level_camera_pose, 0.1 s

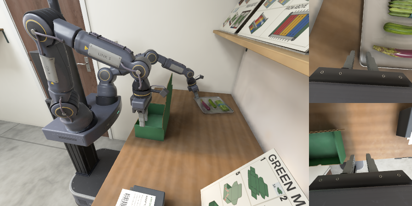R -46 359 476, 0 100 0, -22 0 -98, 30. L 352 540 1051, 42 91 3, 8 0 -100, 30. Base. Camera 1381, 0 50 87, 100 0 0
R488590369500600500478500402030 L588635513542591503508500400030 B500500500

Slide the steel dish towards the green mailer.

L588636513542591503508500400000
